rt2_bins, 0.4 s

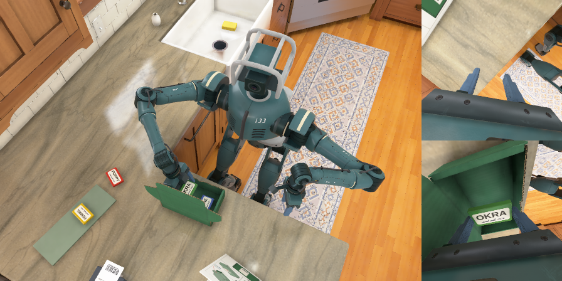R 483 -78 107, -4 37 -93, -99 -10 0, 84. L 354 304 141, 21 -1 -98, -84 -51 -18, 52. Base. Camera 916 343 1402, -45 -30 -84, -53 85 -2

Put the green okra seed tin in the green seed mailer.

0 129 135 127 128 128 135 69 128 128 128 128 128 128 134 128 128 128
